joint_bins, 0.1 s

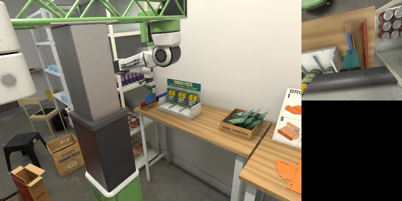R joints -99 78 103 79 -80 -75 20, 622 432 114, 0 0 -100, 5 100 0, 3. Torso joints 564. Base. Camera -354 -544 631, 65 66 -38, 68 -73 -9

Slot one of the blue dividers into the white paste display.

126 132 126 140 126 124 120 1 128 128 128 128
